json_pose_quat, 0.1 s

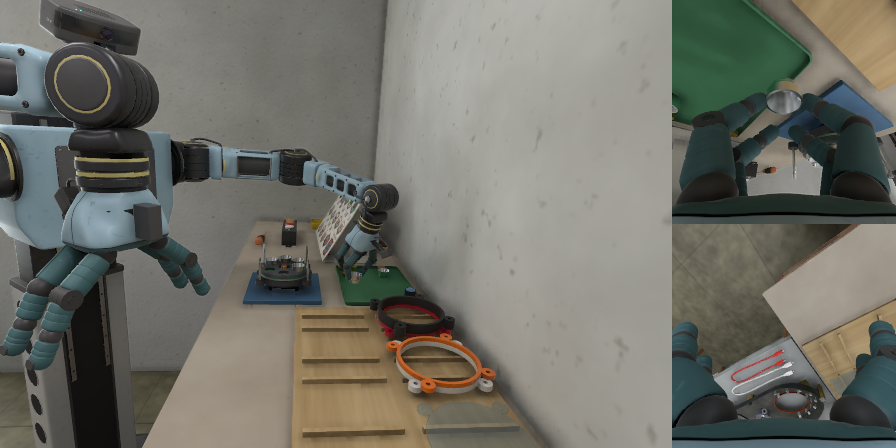R 557 -234 233, 0 0 -100, -7 100 0, 112, tips 19 -85 119, 19 84 120, -19 84 120, -19 -84 120. L 485 400 87, -35 12 -93, -31 -95 -1, 30, tips 18 23 131, 19 -23 131, -19 -12 128, -19 13 128. Base. Camera 909 -428 422, -49 84 -23, 86 51 5
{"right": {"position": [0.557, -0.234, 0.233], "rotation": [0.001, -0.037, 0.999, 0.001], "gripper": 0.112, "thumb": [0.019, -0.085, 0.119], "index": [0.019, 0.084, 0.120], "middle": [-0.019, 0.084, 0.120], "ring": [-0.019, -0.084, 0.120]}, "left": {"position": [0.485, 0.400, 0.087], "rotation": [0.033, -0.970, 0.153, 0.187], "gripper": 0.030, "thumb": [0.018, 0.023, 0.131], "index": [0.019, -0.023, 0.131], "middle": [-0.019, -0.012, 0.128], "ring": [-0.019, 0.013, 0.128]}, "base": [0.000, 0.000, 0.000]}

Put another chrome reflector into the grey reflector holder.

{"right": {"position": [0.556, -0.235, 0.233], "index": [0.019, 0.086, 0.119], "middle": [-0.019, 0.085, 0.119], "ring": [-0.019, -0.086, 0.119]}, "left": {"position": [0.446, 0.385, 0.144], "rotation": [0.037, -0.961, 0.200, 0.186], "gripper": 0.015, "thumb": [0.018, 0.016, 0.129], "index": [0.019, -0.012, 0.128], "middle": [-0.019, -0.013, 0.128]}}
